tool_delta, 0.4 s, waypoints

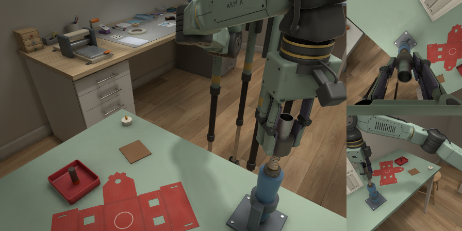R 177 282 334, 0 100 0, -99 0 -14, 41. Base. Camera 516, -2 57 82, 100 3 0

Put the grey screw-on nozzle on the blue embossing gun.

R500500505500500500491 B500500500
